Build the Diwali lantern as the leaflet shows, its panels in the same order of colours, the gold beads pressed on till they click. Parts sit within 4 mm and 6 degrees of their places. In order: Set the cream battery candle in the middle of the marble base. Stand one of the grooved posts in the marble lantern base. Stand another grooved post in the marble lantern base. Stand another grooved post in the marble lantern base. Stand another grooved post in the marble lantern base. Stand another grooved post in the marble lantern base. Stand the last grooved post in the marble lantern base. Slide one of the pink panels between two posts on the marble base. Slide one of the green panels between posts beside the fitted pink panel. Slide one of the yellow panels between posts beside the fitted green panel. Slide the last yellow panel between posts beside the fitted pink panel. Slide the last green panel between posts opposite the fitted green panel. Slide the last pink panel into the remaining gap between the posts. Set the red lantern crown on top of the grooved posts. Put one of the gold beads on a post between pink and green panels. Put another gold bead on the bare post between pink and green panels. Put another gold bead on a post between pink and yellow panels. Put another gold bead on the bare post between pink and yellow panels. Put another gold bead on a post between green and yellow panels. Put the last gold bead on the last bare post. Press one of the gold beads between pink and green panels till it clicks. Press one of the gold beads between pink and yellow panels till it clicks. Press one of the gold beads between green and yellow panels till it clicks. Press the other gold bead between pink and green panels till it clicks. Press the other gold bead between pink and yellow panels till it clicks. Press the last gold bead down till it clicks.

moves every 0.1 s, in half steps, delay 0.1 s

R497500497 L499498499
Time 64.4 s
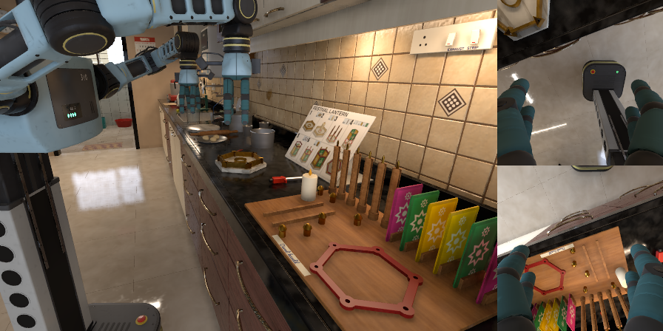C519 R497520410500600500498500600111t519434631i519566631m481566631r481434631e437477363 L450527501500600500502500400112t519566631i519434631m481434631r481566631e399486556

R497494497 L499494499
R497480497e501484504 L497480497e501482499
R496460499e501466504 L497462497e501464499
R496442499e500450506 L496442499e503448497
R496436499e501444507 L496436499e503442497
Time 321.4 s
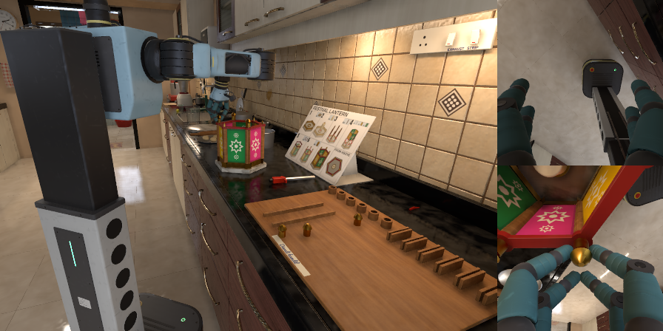C519 R466544559480597517437500422016t519485631i519518631m481507631r481493631e513491482 L366511554500600500595500468112t519566631i519434631m481434631r481566631e297470524

Rt500494500i500506500m500513500r500487500
Rt500498500i500501500m500510500r500490500
R500494497t500498500i500501500m500508500r500492500
R500476497
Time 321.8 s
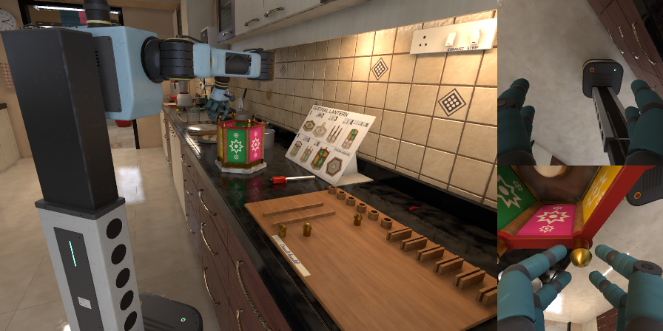C519 R466544559480597517437500422031t519477631i519524631m481520631r481480631e513491482 L366511554500600500595500468112t519566631i519434631m481434631r481566631e297470524

R501452496
R513428482
R528418462499500499500
R554436429497500497500
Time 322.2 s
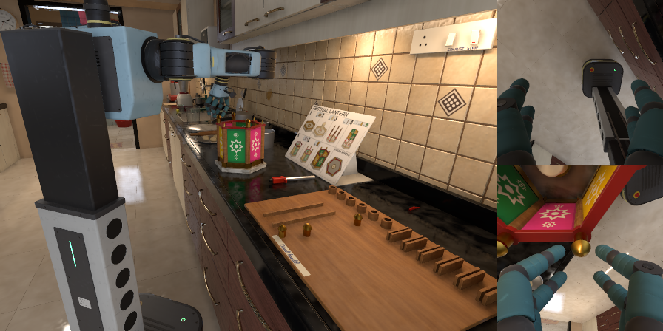C519 R466540559480597517437501422033t519476631i519525631m481525631r481475631e514489481 L366511554500600500595500468112t519566631i519434631m481434631r481566631e297470524

R580464398496500496500
R599488377496500496500
R609500365494500494500
R610506361493500496500
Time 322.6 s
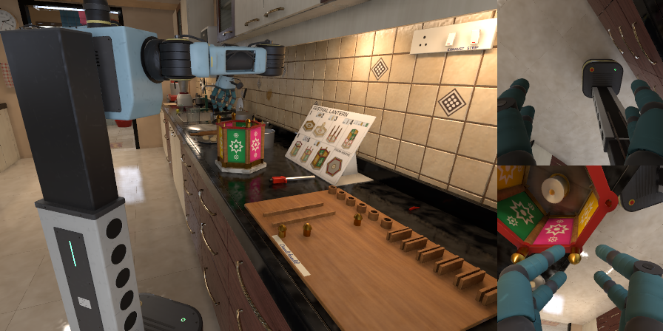C519 R474531548481597516437501422033t519475631i519525631m481525631r481475631e520487469 L366511554500600500595499468112t519566631i519434631m481434631r481566631e297470524

R609508359492498494500
R609508359
R607510361493500493500
R609512359493500493500
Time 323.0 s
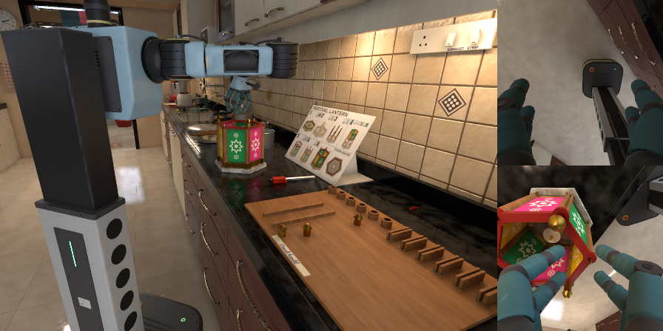C519 R493532525484598514437501422033t519475631i519525631m481525631r481475631e526488445 L366511554500600500595500468112t519566631i519434631m481434631r481566631e297470524

R607518361493500493500
R609524362e466502361
R609532362493500496500e457504372
R607538363493500493500e451506383
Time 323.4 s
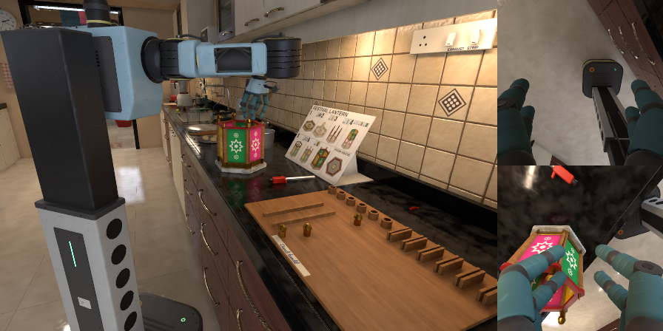C519 R510534504487598512437501422033t519475631i519525631m481525631r481475631e523488422 L366511554500600500595500468112t519566631i519434631m481434631r481566631e297470525

R604546363493500493500e447504396
R602552366493500493500e445502408
R601560369493500493500e449502421
R600568370
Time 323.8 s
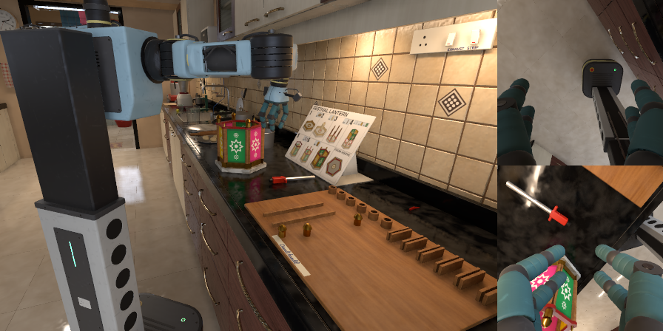C519 R525540487489599509437501422033t519475631i519525631m481525631r481475631e515488405 L366511554500600500595500468112t519566631i519434631m481434631r481566631e297470525

R599574372494500494500
R599578372493500493500
R597582373493500493500
R597582373495500491500e483504480
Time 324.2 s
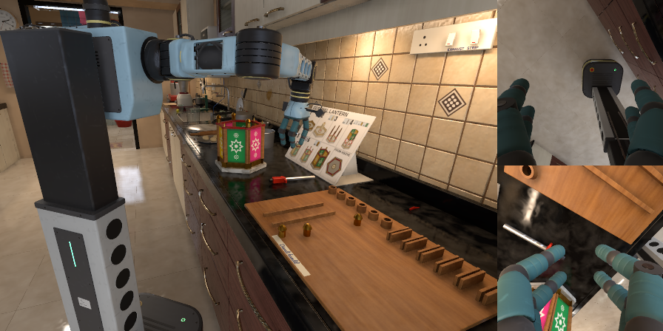C519 R542551465492599507437500422033t519475631i519525631m481525631r481475631e508488396 L366511554500600500595500468112t519566631i519434631m481434631r481566631e297470525

R597584373495500491500e492508489
R596584375495500491500e500510497
R596584375495500491500e508514509 Le501502501
R596584375495500491500e518520519
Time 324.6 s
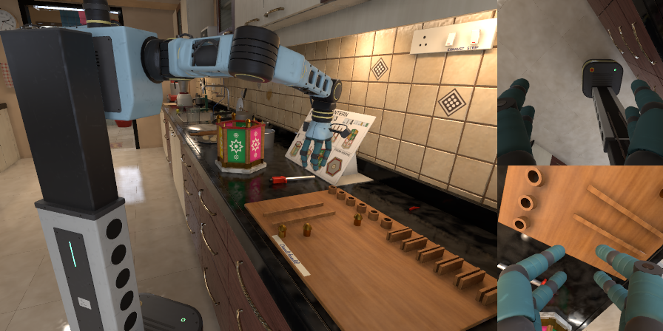C519 R557564447495600504437500422033t519475631i519525631m481525631r481475631e506489394 L366511554500600500595500468112t519566631i519434631m481434631r481566631e297470525

R594582376495500491500e524520527
R586574387495500491500e525522532
R573562402493500493500e526520536
R549540433e516518526
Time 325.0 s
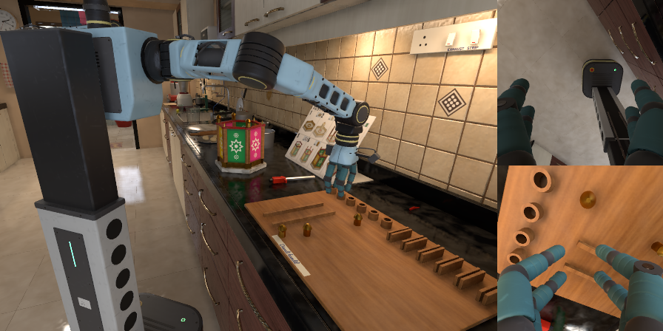C519 R572577429497600503437500422033t519475631i519525631m481525631r481475631e509492397 L367511554500600500595500468112t519566631i519434631m481434631r481566631e297470525

Re510510516
hold
hold
hold
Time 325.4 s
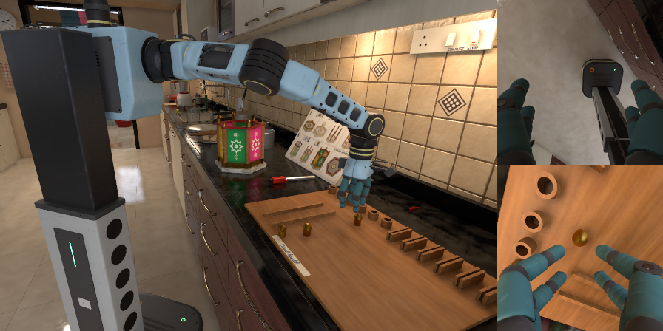C519 R578582421499600501437500422033t519475631i519525631m481525631r481475631e512494401 L367511554500600500595500468112t519566631i519434631m481434631r481566631e297470525

hold
R500518497500498497500
R500534497
R500548497500498497500
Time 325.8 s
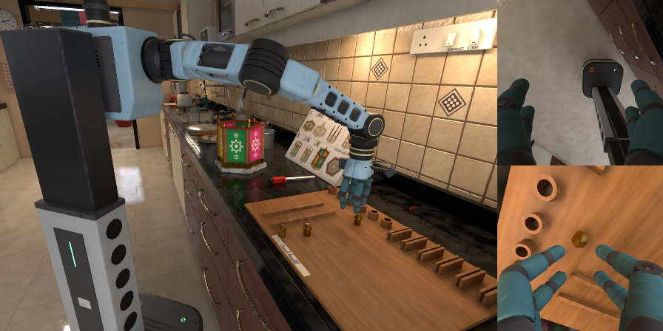C519 R578583420500600500437500422033t519475631i519525631m481525631r481475631e512494401 L367511554500600500595500468112t519566631i519434631m481434631r481566631e297470525

R499550499
R497544497
R497536500
R497522497
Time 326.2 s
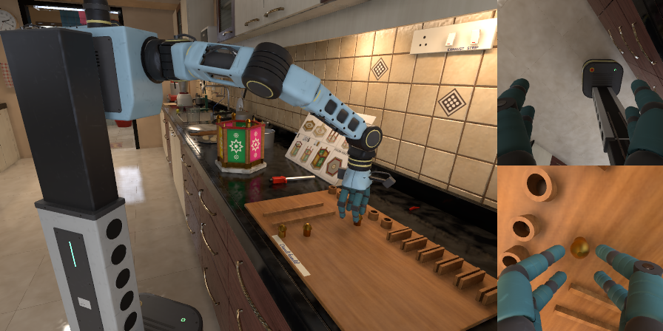C519 R578590420501600500438501422033t519475631i519525631m481525631r481475631e514496404 L367511554500600500595500468112t519566631i519434631m481434631r481566631e297470525

hold
hold
Rt500504501i500496501m500495500r500506500
hold
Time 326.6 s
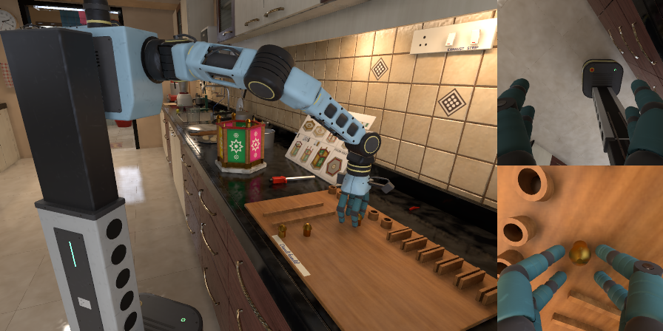C519 R578593420501600500438501422033t519475631i519525631m481525631r481475631e515497406 L367511554500600500595500468112t519566631i519434631m481434631r481566631e297470525

Rt500505500i500495500m500494500r500506500
Rt500506500i500494500m500494500r500506500
Rt500506500i500494500m500495500r500506500
Rt500505500i500494500m500494500r500506500
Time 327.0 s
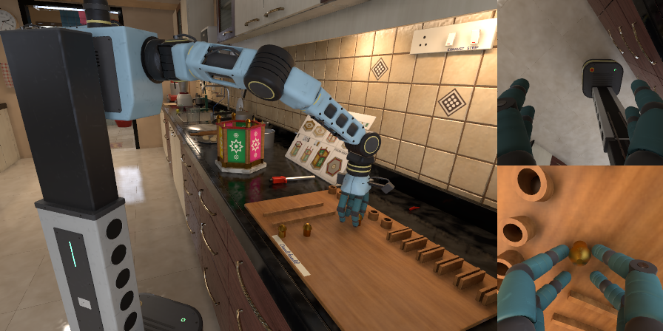C519 R578593420501600500438501422022t519481631i519520631m481519631r481482631e515497406 L367511554500600500595500468112t519566631i519434631m481434631r481566631e297470525

Rt500506500i500494500m500495500r500506500
Rt500501500i500499500m500494500r500506500
Ri500499499m500494500r500506500
Rt500500499m500494500r500506500
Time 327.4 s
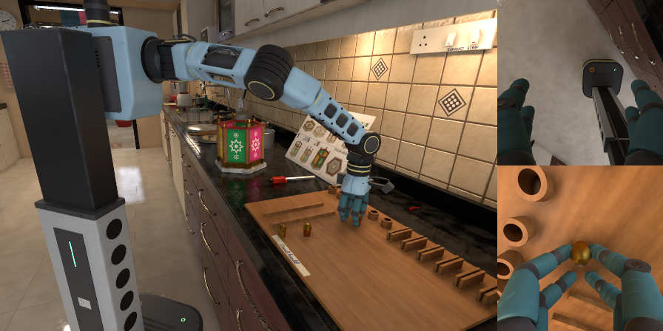C519 R578593420501600500438501422015t519485632i519517632m481514631r481488631e515497406 L367511554500600500595500468112t519566631i519434631m481434631r481566631e297470525

Rm500494500r500506500
Rt500503499i500497499m500498499r500502499
Rt500507498i500491497m500494497r500506497
Rt500508497i500489496m500492495r500508495
